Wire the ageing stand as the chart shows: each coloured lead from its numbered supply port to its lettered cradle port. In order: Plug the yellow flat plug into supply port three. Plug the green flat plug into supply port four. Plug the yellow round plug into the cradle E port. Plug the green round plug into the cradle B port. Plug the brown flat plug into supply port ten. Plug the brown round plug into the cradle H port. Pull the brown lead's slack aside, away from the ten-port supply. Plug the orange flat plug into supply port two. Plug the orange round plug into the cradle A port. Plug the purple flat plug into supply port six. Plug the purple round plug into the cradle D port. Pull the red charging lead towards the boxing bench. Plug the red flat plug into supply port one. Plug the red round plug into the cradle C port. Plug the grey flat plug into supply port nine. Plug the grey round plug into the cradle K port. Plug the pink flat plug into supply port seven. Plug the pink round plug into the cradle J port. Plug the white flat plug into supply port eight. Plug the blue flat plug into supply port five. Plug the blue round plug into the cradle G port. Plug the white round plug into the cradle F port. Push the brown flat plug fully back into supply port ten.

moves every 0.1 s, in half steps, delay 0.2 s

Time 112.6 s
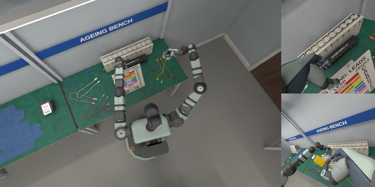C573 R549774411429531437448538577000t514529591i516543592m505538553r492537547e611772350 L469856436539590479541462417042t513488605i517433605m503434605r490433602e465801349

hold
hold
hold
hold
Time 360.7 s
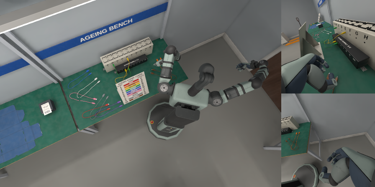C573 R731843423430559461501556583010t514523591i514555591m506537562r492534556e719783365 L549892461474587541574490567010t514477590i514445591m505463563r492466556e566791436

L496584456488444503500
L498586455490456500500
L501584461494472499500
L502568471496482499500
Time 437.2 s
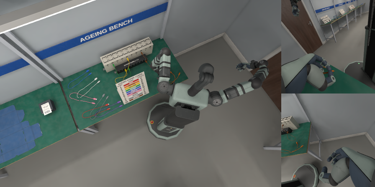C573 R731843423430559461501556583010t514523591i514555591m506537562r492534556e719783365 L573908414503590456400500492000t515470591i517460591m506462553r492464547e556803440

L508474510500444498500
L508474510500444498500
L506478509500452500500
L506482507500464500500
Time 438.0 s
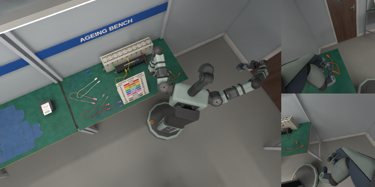C573 R731843423430559461501556583010t514523591i514555591m506537562r492534556e720783365 L578898419532590470431500428000t515470591i517459591m506462553r492464547e540797438

hold
L498498498
L501482504
L503466512
L504452520e529438485
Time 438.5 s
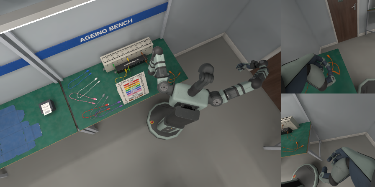C573 R731843423430559461501556583010t514523591i514555591m506537562r492534556e719783365 L578896419532590470431500427000t515470591i517459591m506462553r492464547e541795437

L505442523e536428478
L503438524
L501438522
L501438520
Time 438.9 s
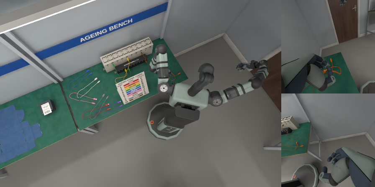C573 R731844423430559461501556583010t514523591i514555591m506537562r492534556e719783365 L579886424532590470431500427000t515470591i517459591m506462553r492464547e545784434

L498438519
L495438515
L492436512500500502500
L487436505
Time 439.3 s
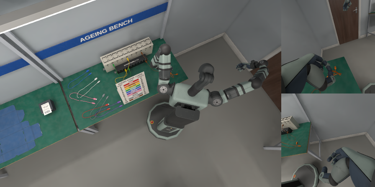C573 R731843423430559461501556583010t514523591i514555591m506537562r492534556e719783365 L580872429532590470431500427000t515470591i517459591m506462553r492464547e550769425

L481440498e507454451
L477454489e499468461
L476468483e493478471
L483484487e495490485
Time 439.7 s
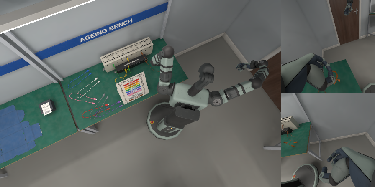C573 R731843422430559461501555583010t514523591i514555591m506537562r492534556e720783365 L577857429531590470431500427000t515470591i517460591m506462553r492464547e552755411

Le499500496
hold
hold
hold
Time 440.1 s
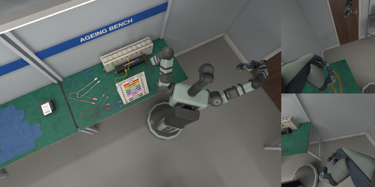C573 R731843423430559461501556583010t514523591i514555591m506537562r492534556e720783366 L575855428532590470431500427000t515470591i517460591m506462553r492464547e551753408

hold
hold
hold
hold
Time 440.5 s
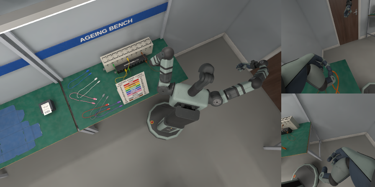C573 R731843423430559461501556583010t514523591i514555591m506537562r492534556e720783365 L575855428532590470431500427000t515470591i517460591m506462553r492464547e551753408

hold
hold
hold
hold
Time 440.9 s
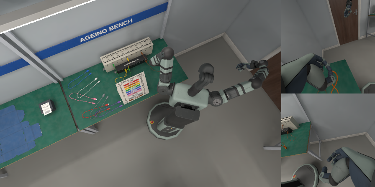C573 R731843423430559461501556583010t514523591i514555591m506537562r492534556e720783365 L575855428532590470431500427000t515470591i517460591m506462553r492464547e551753408

hold
hold
hold
hold
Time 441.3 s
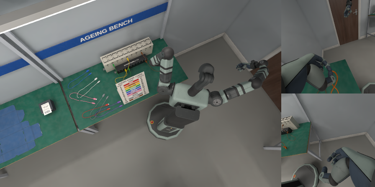C573 R731843423430559461501556583010t514523591i514555591m506537562r492534556e720783365 L575855428532590470431500427000t515470591i517460591m506462553r492464547e551753408

L491492496e515504505
L482484494e538510512
L480484492500500498500e567528532
L487490495e554530531
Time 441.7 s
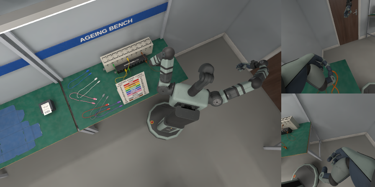C573 R731843423430559461501556583010t514523591i514555591m506537562r492534556e720783366 L573854427532590470431500427000t515470591i517460591m506462553r492464547e555754409

Lt500493497i500506496e522514514
L496500499500500500500t500494497
hold
hold
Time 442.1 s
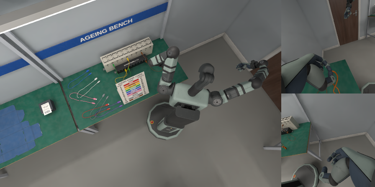C573 R731844423430559461501556583010t514523591i514555591m506537562r492534556e719783365 L572852427532590469431500427000t515470591i517460591m506462553r492464547e562757413

hold
hold
L509498502
L518498506e509494494
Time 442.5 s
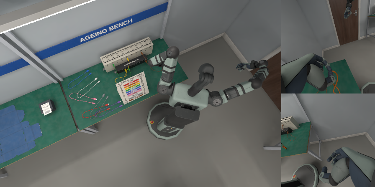C573 R731843423430559461501556583010t514523591i514555591m506537562r492534556e719783365 L572852427532590469431500427000t515470591i517460591m506462553r492464547e562757413

L527500510500502500500e504490489
L532500513e503492487
L534500515e508494488
L536502514502502500500e517500494
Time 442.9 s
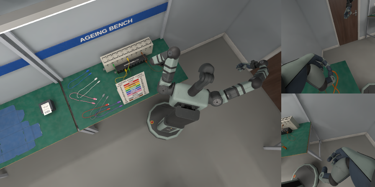C573 R731844423430559461501556583010t514523591i514555591m506537562r492534556e720783366 L577852429532590469431500428000t515470591i517460591m506462553r492464547e563756411

L538504514e516502496
L538506514500502500500e510500498
L538506514500502500500e515504501
L536508512
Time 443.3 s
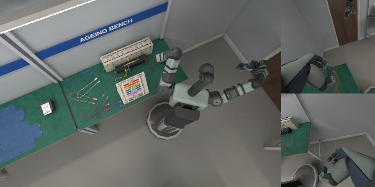C573 R731844423430559461501556583010t514523591i514555591m506537562r492534556e719783365 L586853433531590469430500429000t515470591i517460591m506462553r492464547e566755409

L533508511500502500500
L531506511
L523506511
L514504507
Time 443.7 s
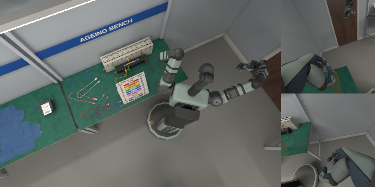C573 R731843423430559461501556583010t514523591i514555591m506537562r492534556e719783365 L594855436530590468428500430000t515470591i517460591m506462553r492464547e570757409

L506502501
L500500498
L495498497502500500500
L496498499
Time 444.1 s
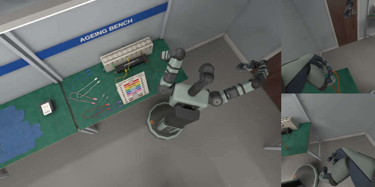C573 R731843423430559461501556583010t514523591i514555591m506537562r492534556e719783365 L598856438531590468428500430000t515470591i517460591m506462553r492464547e573758410

hold
L498500498
hold
L497500497500504500500
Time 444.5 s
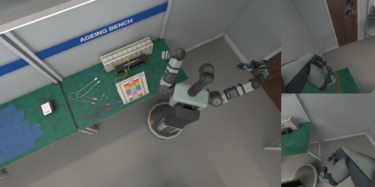C573 R731843423430559461501556583010t514523591i514555591m506537562r492534556e719783365 L598856438531590469428500430000t515470591i517460591m506462553r492464547e573758410

L499498494500516500500
L499496494500530500500
L501498494500538498500e482508519
L500498492500542498500e474508520
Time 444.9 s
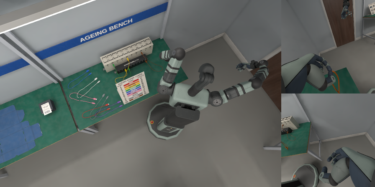C573 R731843422430559461501556583010t514523591i514555591m506537562r492534556e719783365 L598856437528590466423500437000t515470591i517460591m506462553r492464547e573758411

L500498492500544500500e484510518
L500496490500546500500e498516519
L502496489500546500500
L502498489500544500500
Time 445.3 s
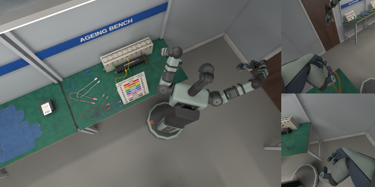C573 R731843423430559461501556583010t514523591i514555591m506537562r492534556e719783365 L598855436515590459406500465000t515470591i517460591m506462553r492464547e569760414

L502498489500544498500e494518520
L500498490500546498500e488514519
L500498490500546500500e498516517
L500498490500544500500e504518516
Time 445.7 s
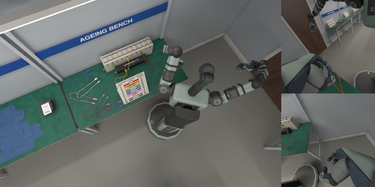C573 R731844423430559461501556583010t514523591i514555591m506537562r492534556e719783365 L598855434501590456400500499000t515470591i517460591m506462553r492464547e569763418

L502496489500540500500e497514513
L502496489500536500500e499514513
L498498490500530500500
L498498492500520500500
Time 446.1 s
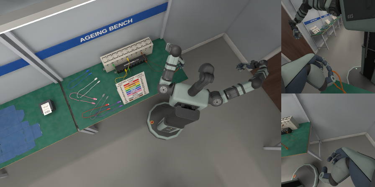C573 R731843423430559461501556583010t514523591i514555591m506537562r492534556e719783365 L599855432485590459406500535000t515470591i517460591m506462553r492464547e569767421

hold
L497500497500502498500
hold
L498498498500500500500
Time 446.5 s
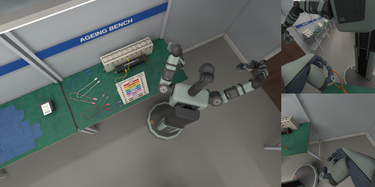C573 R731843423430559461501556583010t514523591i514555591m506537562r492534556e719783365 L599854431481590460410500543000t515470591i517460591m506462553r492464547e570767421

L498498498
hold
hold
hold
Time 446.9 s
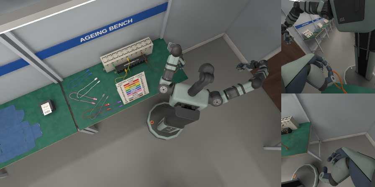C573 R731843423430559461501556583010t514523591i514555591m506537562r492534556e719783365 L599854431481590460410500543000t515470591i517460591m506462553r492464547e570768421

hold
hold
hold
hold
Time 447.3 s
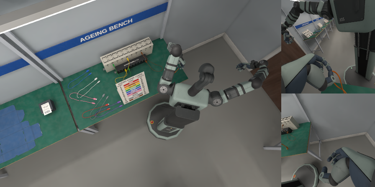C573 R731843423430559461501556583010t514523591i514555591m506537562r492534556e719783365 L599855431481590460410500543000t515470591i517460591m506462553r492464547e570768421

hold
hold
hold
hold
